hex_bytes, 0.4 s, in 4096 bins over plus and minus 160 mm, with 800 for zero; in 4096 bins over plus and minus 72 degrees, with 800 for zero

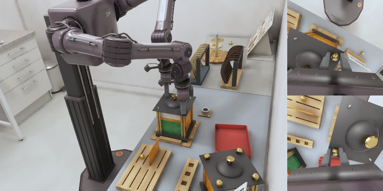R 103 694 966, 0 100 0, 6 0 100, 22. L 42 694 1125, -1 100 0, 7 0 100, 29. Base. Camera 882, -6 53 85, 99 11 0

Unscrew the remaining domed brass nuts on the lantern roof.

8028038067FE8017EAE9A7F97FA7FB8097FE7EDE9A800800800
